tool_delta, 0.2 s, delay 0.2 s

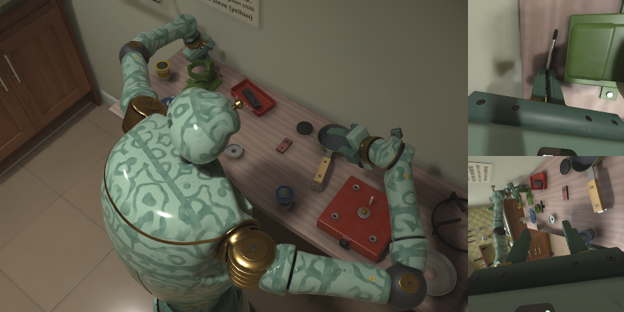R 234 1025 795, -45 58 68, 51 79 -33, 55. L -145 1291 1380, 35 94 3, -72 28 -64, 5. Base. Camera 1308, -3 81 59, 100 4 0

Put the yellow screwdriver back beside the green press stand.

R500500500 L501500500500500501511 B500500500
